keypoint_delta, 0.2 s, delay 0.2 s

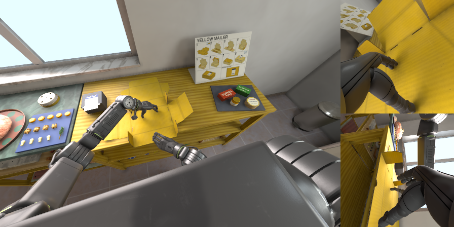R -35 572 196, -18 71 68, -95 -30 5, 81, tips 13 -10 103, 18 89 104, 3 89 105, -11 90 102, -24 88 86. L -132 619 386, 1 100 2, -86 2 -50, 81, tips 13 9 102, 20 -89 104, 5 -90 105, -8 -33 55, -18 -33 50. Base. Head -17 58. Camera 632, 0 85 53, 100 0 0

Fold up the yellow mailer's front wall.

R498533512500500499500501499t500500500i500500500m500500500r500500500l500501500 L501514501502495497484503486t501498501i500500500m500514503r500500499l500500499 B500500500 E499499
